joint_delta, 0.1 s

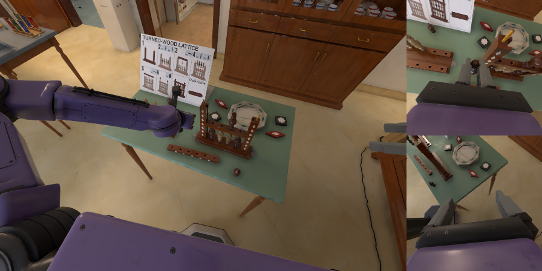R joints 126 97 61 97 98 82 -77, 495 -452 286, 45 54 -71, 76 -65 0, 94. L joints 118 51 49 129 23 63 74, 528 155 197, 71 -11 -70, -15 -99 0, 19. Torso joints 752. Base. Camera 120 14 696, 55 11 -83, 20 -98 0

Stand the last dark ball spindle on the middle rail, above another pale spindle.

L511407562502562524499481 B500500500
